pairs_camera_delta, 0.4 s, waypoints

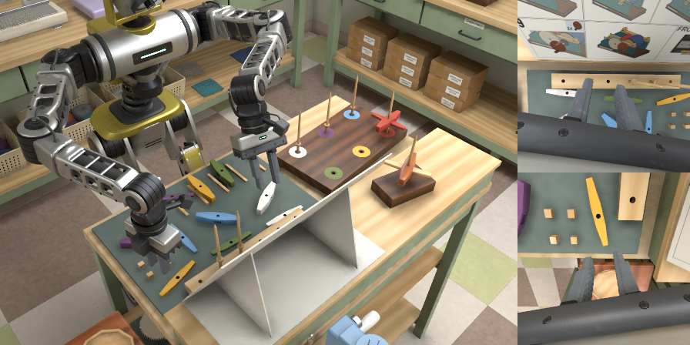R -212 194 1059, 0 75 66, 82 38 -43, 27. L 20 18 1109, 21 92 34, -87 34 -36, 29. Base. Camera 964, 0 -74 -67

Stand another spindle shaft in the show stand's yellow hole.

L: position x=-52 y=+39 z=-39 rotation rx=+0.2 ry=+11.6 rz=+11.0 | base forward=+0 left=+0 turn_left=+0.0
